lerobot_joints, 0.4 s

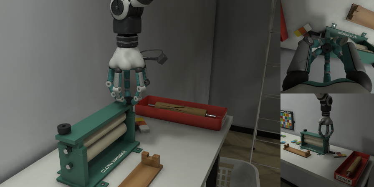R joints 11 50 81 0 49 -61, 679 -114 153, 0 1 -100, 64 77 0, 35, tips 0 -26 147, 24 -8 146, 15 21 147, -15 21 147, -24 -8 146. Torso joints 793. Camera 327 531 409, 41 -85 -32, -90 -44 0
{"j1.pos": 10.7, "j2.pos": 49.8, "j3.pos": 80.7, "j4.pos": 0.5, "j5.pos": 49.4, "j6.pos": -60.9, "grip.pos": 22, "thumb_x.pos": 0.0, "thumb_y.pos": -25.7, "thumb_z.pos": 146.7, "index_x.pos": 24.5, "index_y.pos": -8.1, "index_z.pos": 146.5, "middle_x.pos": 15.2, "middle_y.pos": 20.5, "middle_z.pos": 146.5, "ring_x.pos": -15.3, "ring_y.pos": 20.6, "ring_z.pos": 146.6, "little_x.pos": -24.3, "little_y.pos": -7.7, "little_z.pos": 146.4, "t1.pos": 793.4}

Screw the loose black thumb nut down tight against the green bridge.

{"j1.pos": 10.7, "j2.pos": 49.9, "j3.pos": 80.8, "j4.pos": 0.5, "j5.pos": 49.3, "j6.pos": -60.7, "grip.pos": 19, "thumb_x.pos": 0.0, "thumb_y.pos": -21.7, "thumb_z.pos": 146.7, "index_x.pos": 21.0, "index_y.pos": -6.6, "index_z.pos": 146.5, "middle_x.pos": 12.7, "middle_y.pos": 17.5, "middle_z.pos": 146.5, "ring_x.pos": -12.8, "ring_y.pos": 17.6, "ring_z.pos": 146.6, "little_x.pos": -20.8, "little_y.pos": -6.7, "little_z.pos": 146.4, "t1.pos": 793.4}
